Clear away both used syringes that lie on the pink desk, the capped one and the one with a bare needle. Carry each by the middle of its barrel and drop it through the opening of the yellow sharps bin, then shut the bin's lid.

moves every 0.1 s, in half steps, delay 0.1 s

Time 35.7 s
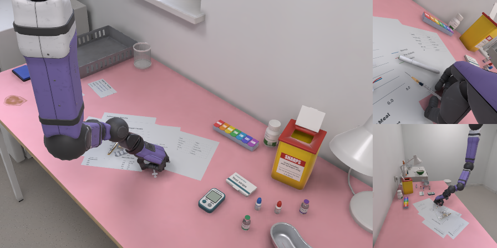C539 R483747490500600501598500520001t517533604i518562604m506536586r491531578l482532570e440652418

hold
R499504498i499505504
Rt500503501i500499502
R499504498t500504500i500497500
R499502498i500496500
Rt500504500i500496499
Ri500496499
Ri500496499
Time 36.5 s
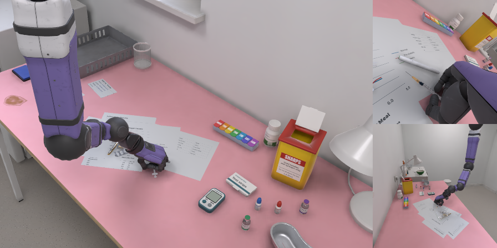C539 R483747490500600501598500520000t517538604i519557603m506536586r491531578l482532570e440652418

Rt500502500i500496499
Rt500499499i500499499r500500499
Rt501501498i501497498m500498496r500499496l501500497
R499502498l502499496
Rt501504499m500498496r500499496
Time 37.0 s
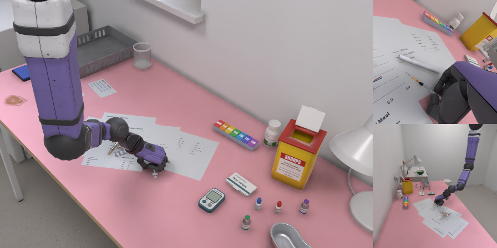C539 R483747489500600500598500520000t518538603i520555602m506535584r491531576l482532568e440652418

Ri500497499m500498496r500499496l502499496
R500502500t500503499m500498496r500499496l501499496
Rm500499496r500499496
Rt500503499i501497498m500499496r500499496l501500497
Rm500499496r500499496
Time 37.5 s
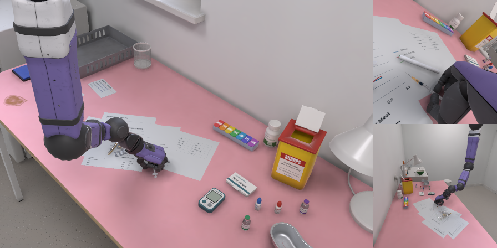C539 R483747489500600501598500520000t518539603i520554603m507533578r492529571l483530562e440652418

hold
Rm500500497r500500496l500501498
hold
hold
R502490499499498498500m500500498r500500497
R504478500498496496500
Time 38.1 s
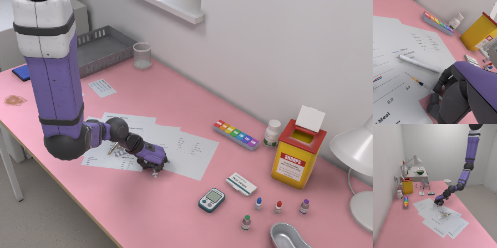C539 R483747489500600500598500521000t518539603i520554602m507532574r492529567l483531559e440652418

R513466501498494496500
R522458502496492495500
R537450500492490490500
R550446501490486487500
R567446500487484484500
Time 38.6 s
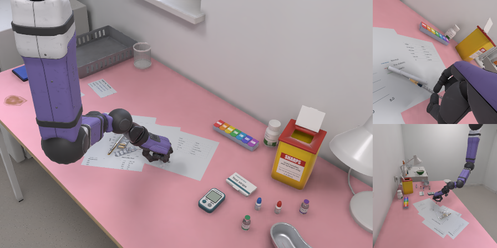C539 R491735490507600496595494530000t518539603i520554602m507532572r492529566l483531558e440651415

R580446499486482482500
R588446504485482480500
R591448499483482479500
R592448503481480480500
R591448501481480480500t500504498i500497499r500501498
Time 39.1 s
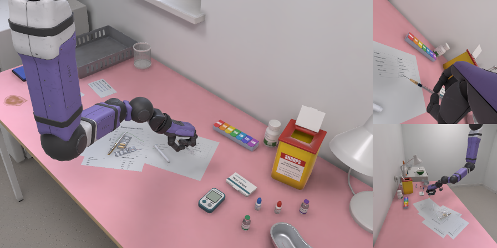C539 R515720490526595484587484548000t518539603i520554602m507532572r492529566l483531558e439652419

R591448501483482479500
R591448501483482479500
R591450499481482480500
R591450499481482480500
R591448499481480480500
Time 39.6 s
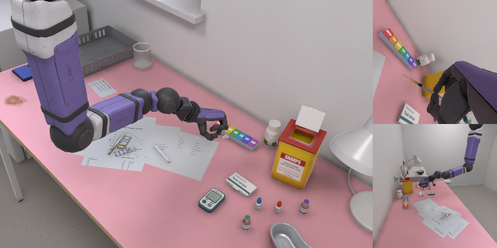C539 R541706489546585474573479565000t517539603i520554603m507532572r492530566l483531558e443652426

R591446499481480480500
R590446497481482480500
R590448497481482480500
R590448497481482480500
R590446497481482480500
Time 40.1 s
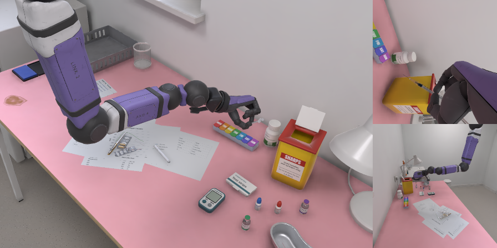C539 R566691489566569470557481580000t517539603i520554603m507532572r492530566l483531558e452651433

R590448497479480481500
R591452495478480479500
R592458492478480479500
R591466490476480480500
R590478487476480480500
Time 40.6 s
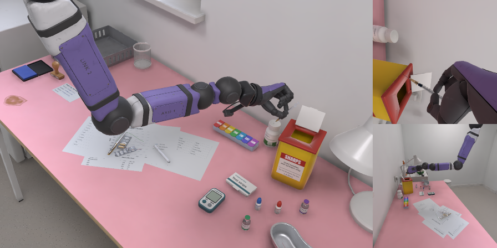C539 R591678487583549472538490592000t517539603i520554603m507532572r492530566l483531558e467647438

R582490488479482481500
R564500488483486485500
R546504492487488490500
R524504494493494494500
hold
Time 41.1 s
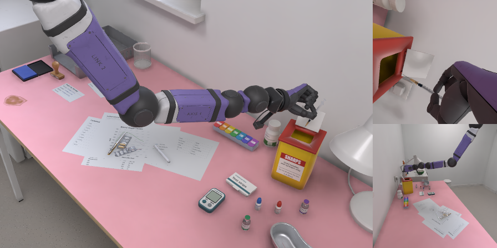C539 R607677485591534476526499597000t517539603i520554603m507532572r492530566l483531558e479642438

hold
hold
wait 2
R502502499
hold
hold
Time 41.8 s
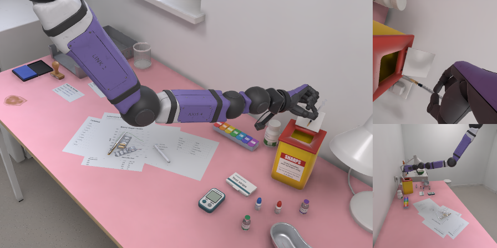C539 R607677485591534476526499597000t517539603i520554603m507532572r492530566l483531558e479642438

hold
R496516502498498501500
R494532500
R490544502
R486548504
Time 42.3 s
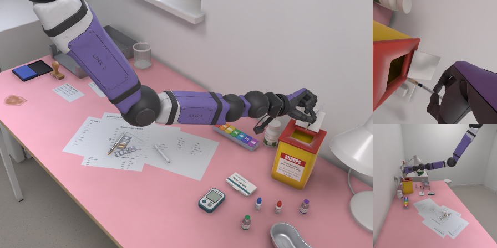C539 R606683485591534476525500597000t517539603i520554603m507532572r492530566l483531558e480642439

R486544504
R490534502498500501500
R496518502
R498506501
hold
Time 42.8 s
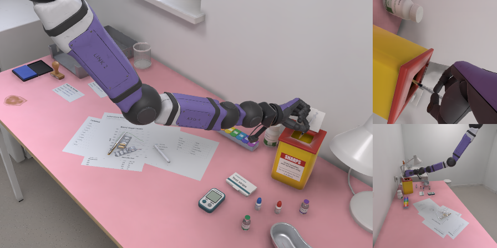C539 R604690486591534476525501597000t517539603i520554603m507532572r492530566l483531558e480641439

hold
Rt501503499
Rt500501500i500499500r500500499
Rt500499500i500501500r500500499l500500499
Rt500497501i500502501r499500500l499500500
Rt500496501i500504501r499500500l500500501
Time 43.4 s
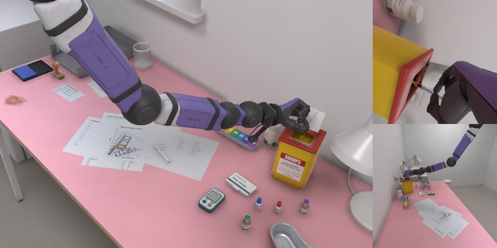C539 R604690486591534476525501597000t517539604i520555603m507532572r492530566l483531558e480642439

Rt500491501i498510502m500501503r500500503l501500504
Rt499485501i497517502r500500506l500500504
Rt497478506i496523504m500500508r500500506l500501508
Rt498481512i497524513m500500508r500500506l500500505
Rt499483514i498515515m500503510r500502506l500501505
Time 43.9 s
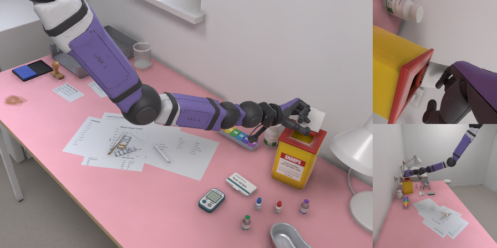C539 R604690486591534476525501597020t516519609i516576608m507533578r492529572l482531564e480642439

Rr500501503
Ri500504504r499501503l500501505
Rt500498502m500501502
R503492501504504505500l500500502
R506480504509506511500t500499500l500500501
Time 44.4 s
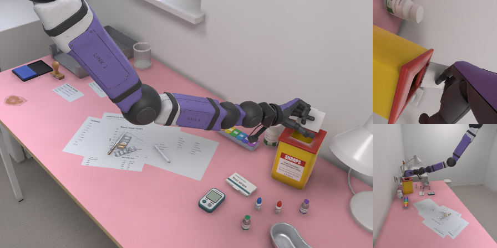C539 R604690485591535476525501597042t515506621i515590621m507536586r491531578l482532570e480642440

R511466511515510520500
R512460512517512525500
R514460518519512529500
R516464522517514530500
R518474527517514530500
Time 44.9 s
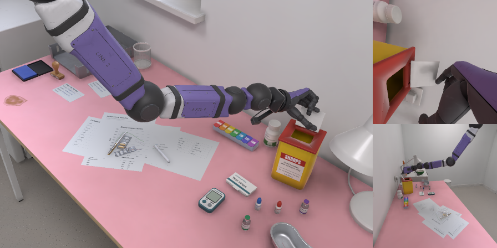C539 R606682488578557474536494593043t515505621i515590621m507536587r491531578l482532570e484639442

R516486534518514532500
R516502532516514532500
R515510535516514532500
R509516531516514532500
R505516528513514531500
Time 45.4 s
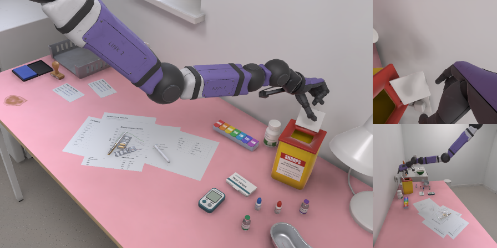C539 R609682497554580475550493586043t515505621i515590621m507536587r491531578l482532570e497628450

R502520521512514530500
R500522515512514528500
R496520506510512524500
R494514502507508517500
R496508500502504510500
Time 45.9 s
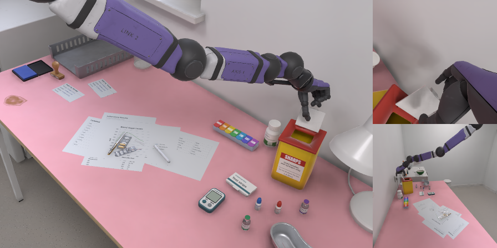C539 R608688502530593479561499579043t515505621i515590621m507536587r491531578l482532570e507616454

hold
hold
hold
R489500485
R481496469
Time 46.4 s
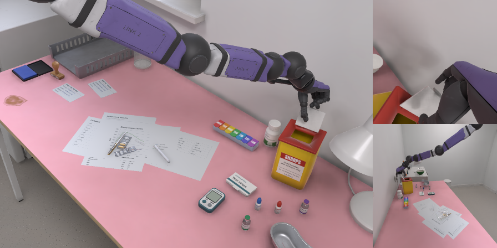C539 R608688502527594479562500578043t515505621i515590621m507536587r491531578l482532570e506617453

R472492458
R476478458
R472480453
R470490450
R470504450499502503500
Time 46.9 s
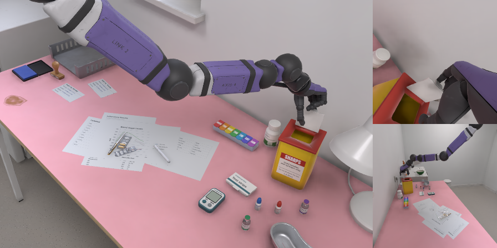C539 R601684490527594478562500578043t515505621i515591621m507536587r491531578l482532570e495631444

R472516453
R475526456
R478532462
R483536470
R486538478
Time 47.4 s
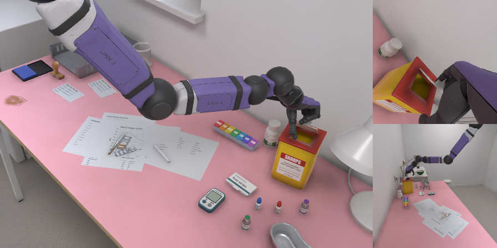C539 R594690478526594478563501578043t515505621i515591621m507536587r491531578l482532570e487638437

R491538484
R495536489
R498530494
R496530495i501499500
R492534492
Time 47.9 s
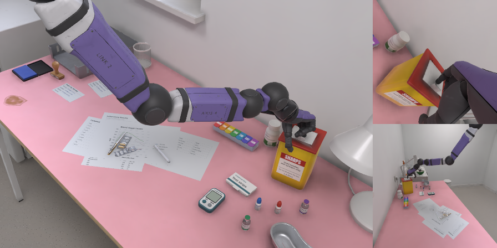C539 R593698476527594479562499578043t515505621i513591621m507536587r491531578l482532570e486639436

R492534490
R490534491i504497501
Ri505495501
Ri505494502
hold
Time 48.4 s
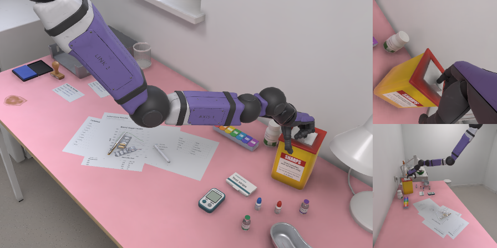C539 R593699475530594481562496578044t515505621i512593620m507536587r491531578l482532570e485640435

R492528492i506493502
R494510496
R496488502i507492502
R498456505
R498428505494500502500i503493501
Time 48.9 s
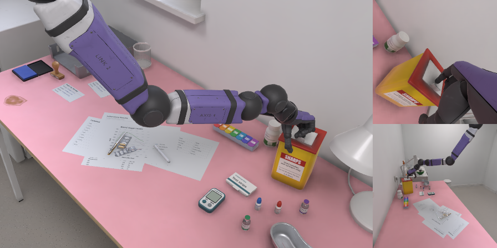C539 R592695475527594479563500578041t515505621i519587622m507536587r491531578l482532570e486639436

R494416500i498502500
R478422494i497504499
R466428486497502499500i497504499
R458440483i498502499
R456458484497502499500
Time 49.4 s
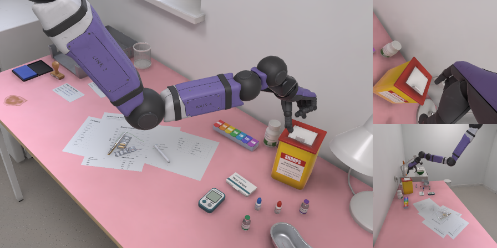C539 R586675473528593477563500578042t515505621i516589621m507536587r491531578l482532570e480642434

R466470486497502499500i499501500
R478486494
hold
hold
hold
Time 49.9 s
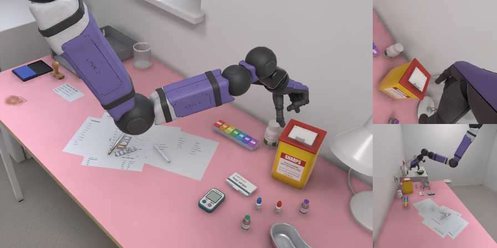C539 R581670471528593475564501577043t515505621i515590621m507536587r491531578l482532570e477644433

hold
hold
hold
hold
hold
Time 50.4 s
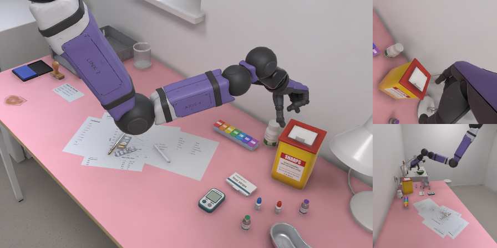C539 R581671471528593475564501577043t515505621i515590621m507536587r491531578l482532570e477644433

done
